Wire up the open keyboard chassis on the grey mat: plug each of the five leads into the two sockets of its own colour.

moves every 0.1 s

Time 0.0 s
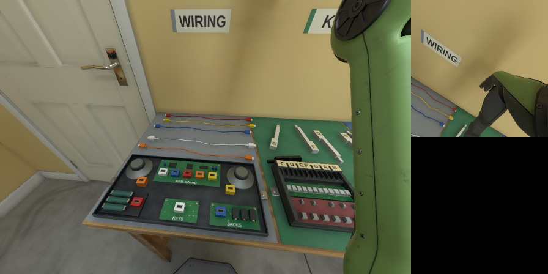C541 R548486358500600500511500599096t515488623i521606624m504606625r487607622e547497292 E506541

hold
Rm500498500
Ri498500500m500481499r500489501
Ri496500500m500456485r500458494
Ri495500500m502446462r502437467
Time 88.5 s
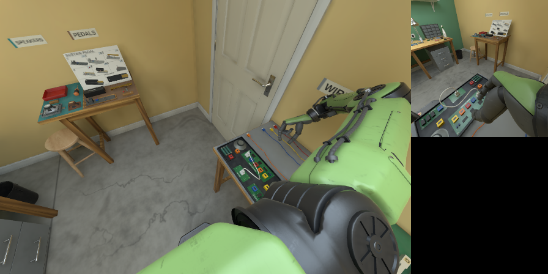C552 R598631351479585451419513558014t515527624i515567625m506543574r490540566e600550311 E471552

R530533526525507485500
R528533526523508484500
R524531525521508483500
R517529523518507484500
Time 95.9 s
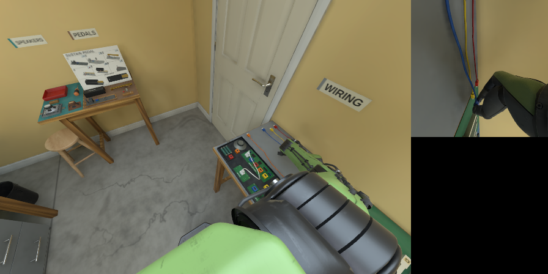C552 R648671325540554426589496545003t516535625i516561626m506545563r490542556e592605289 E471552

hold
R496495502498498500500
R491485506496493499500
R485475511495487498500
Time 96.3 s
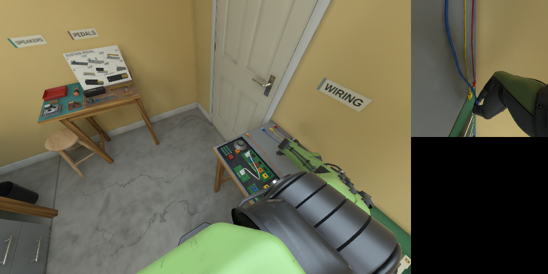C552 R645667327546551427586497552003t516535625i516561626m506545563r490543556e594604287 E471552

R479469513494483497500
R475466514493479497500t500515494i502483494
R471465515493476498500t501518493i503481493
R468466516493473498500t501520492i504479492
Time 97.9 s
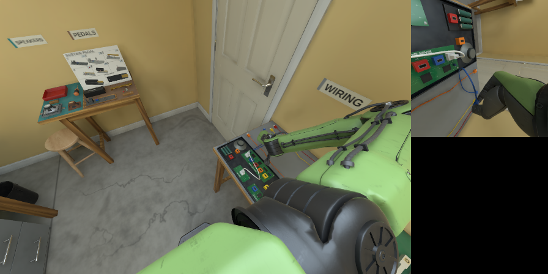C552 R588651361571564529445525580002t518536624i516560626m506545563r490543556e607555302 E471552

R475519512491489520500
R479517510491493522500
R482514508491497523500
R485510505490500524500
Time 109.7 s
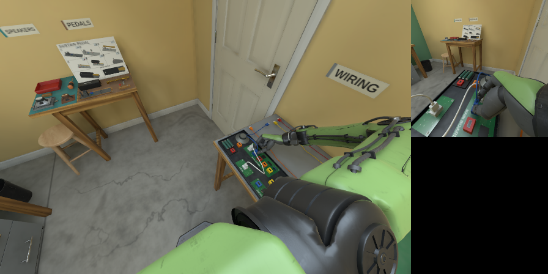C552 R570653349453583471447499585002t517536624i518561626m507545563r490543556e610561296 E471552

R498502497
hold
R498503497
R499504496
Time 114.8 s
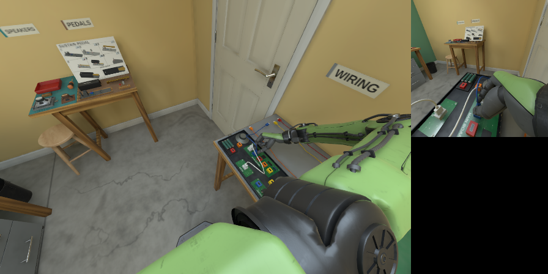C552 R569650349451581468444499583003t515534625i516560625m506544575r490540566e609560297 E471552

hold
hold
Rt500503499
Rt501508498i501494498m500500498r500500499
Ri501493498m500500497r500500497
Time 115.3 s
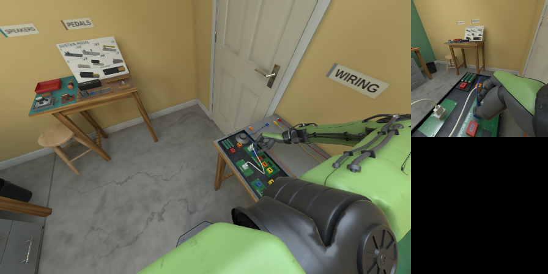C552 R569650349451581468445499583002t515535624i516559625m506544574r490540566e609560297 E471552

R500501500m500500497
Rm500500497r500500498
Rr500501498
Rt500502499i500499499m500499500r500501500
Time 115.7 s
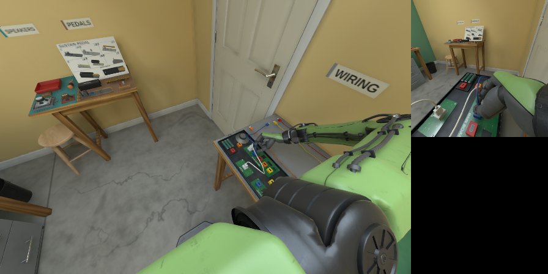C552 R568650349451581468445499583000t516537624i516558625m506544570r490541562e609560297 E471552

Rt499496500i499504500m500500502r500500502
Rt500491501i499508501m500499503r500499504
Rt500491501i499508501m500500502
Ri499507501m500500502
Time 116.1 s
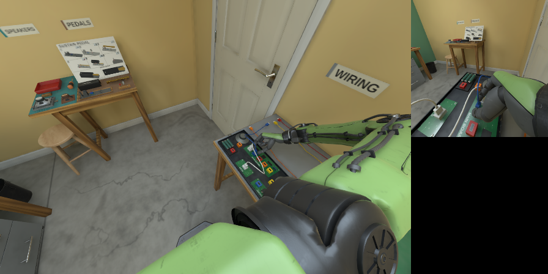C552 R569650349451581468445499583011t515529625i515565625m506543573r490540566e609560297 E471552

Ri499505501
Ri500501500
R500499500i500499500
R502496502
R505492504499499501500
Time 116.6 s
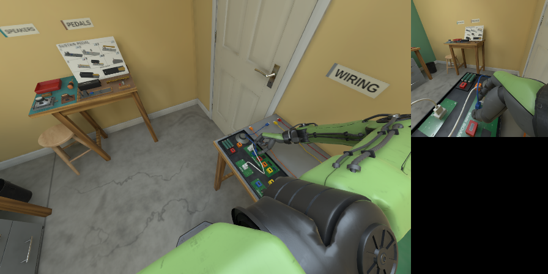C552 R569650349451581468445500583013t515527625i515567626m506544574r490540566e609560297 E471552

R508490506
R509490506499499501500
R506493504
R502497501
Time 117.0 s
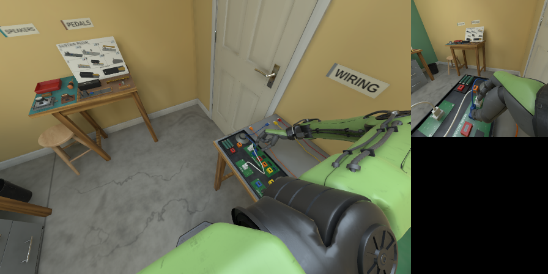C552 R572646351450580466443500582013t515527625i515567626m506544574r490540566e608558299 E471552

hold
hold
R496505498501501499500
R493510496502502498500
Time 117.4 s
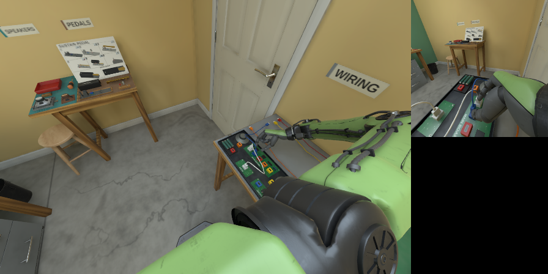C552 R571647351450580467444500583013t515527625i515567626m506544574r490540566e609559298 E471552

R492511495502502498500
R493510496502502498500
R494508497501502498500
R496506498501502498500
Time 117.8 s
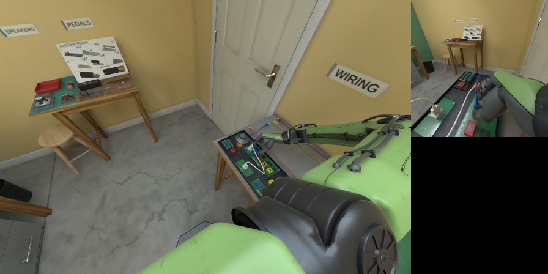C552 R568651350452582470446500584013t515527625i515566626m506544574r490540566e609560297 E471552

R497503499
hold
hold
Rt500505500i500496500
Rt500506500i500495500
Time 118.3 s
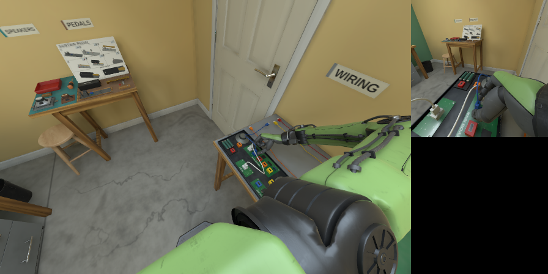C552 R568652350452583470447499585011t515528625i515564626m506544574r490540566e609560297 E471552

Ri500494500
Rt500505500i501494500
Rt500504499i501495499
Rt501514495i502486495m500500498r500501498
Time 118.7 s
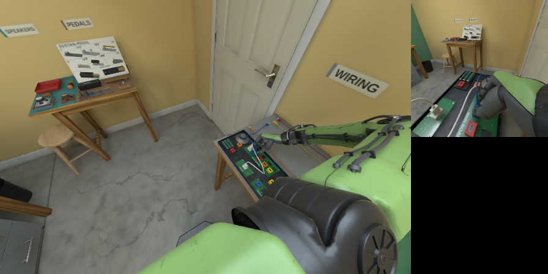C552 R568652350452583470447499585005t515532625i516560626m506544574r490540566e609560297 E471552

Rt502523491i504478490m500500497r500500497
Rt503526489i505476489m500500497r500500497
Rt503527489i504476489m500500497r500500497
Rm500500497r500500497
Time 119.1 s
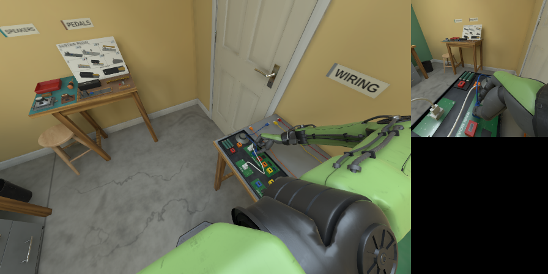C552 R568652349452583470447499585003t515534624i516558625m506544571r490540563e609560297 E471552

Rt503526490m500500497r500500497
Rm500500497r500500497
hold
Rt503526489m500500497r500501497
R500500499
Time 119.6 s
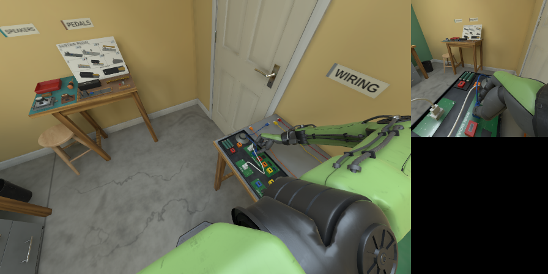C552 R568652349452583470447499585003t515533624i516558625m507544567r490541558e609560297 E471552

R501500498500500500500m500500497
Rt503526490m500500497r500501499
R500501498
R500501498
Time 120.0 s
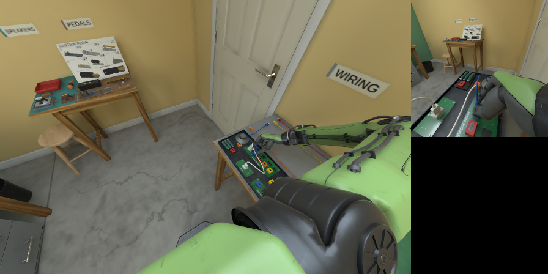C552 R568652349452582470447499585003t515534624i516559625m507544563r490542556e610560296 E471552

R501501498
R502501499
R502502499
R501502499
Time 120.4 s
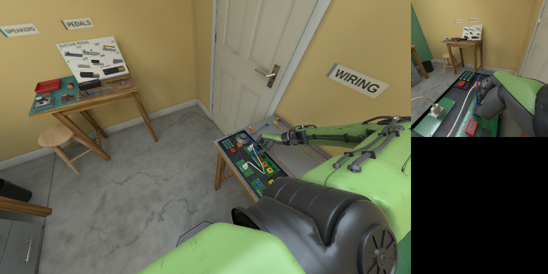C552 R569652349452583470447499585003t515534624i516559625m507544563r490542556e610561296 E471552

hold
hold
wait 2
R501503498501500499500
R501504498
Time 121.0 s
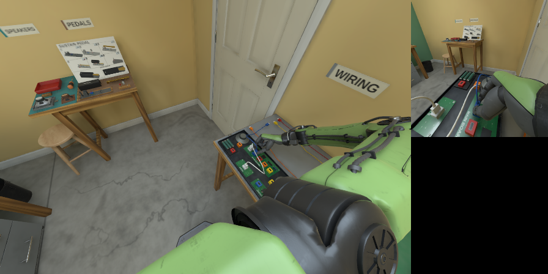C552 R569652349452583471446498584002t516534624i516559625m507544563r490542556e610561296 E471552

R502504498500501499500
R503504498
R503505498500501499500
R502505499
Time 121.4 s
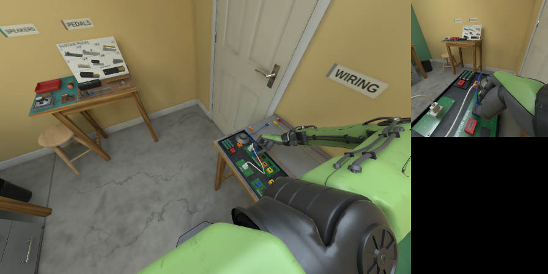C552 R569653349452583472447498585002t517535624i516559625m507544563r490542556e610561296 E471552

R501505499500501499500
R500504498
hold
Rt500524490i505474489m500501500r500501500
